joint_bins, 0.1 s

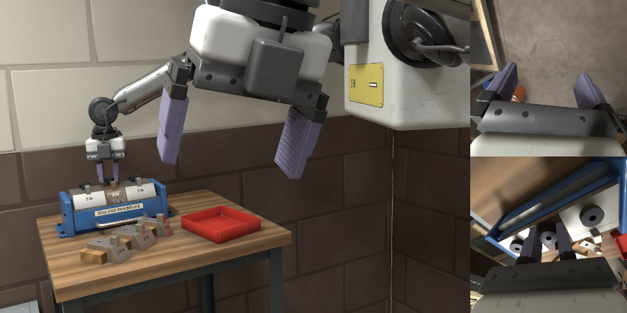R joints 91 35 -121 58 -72 65 101, 658 -355 119, 0 0 -100, -99 -13 0, 27. L joints -35 72 55 132 91 -94 135, 328 452 310, 28 -16 -95, -93 -30 -23, 94. Torso joints 591. Base. Camera 327 812 371, 0 -98 -18, -100 1 -5

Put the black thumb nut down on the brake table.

126 129 132 128 125 130 87 49 128 128 128 128 128 128 128 255 128 128 128 128
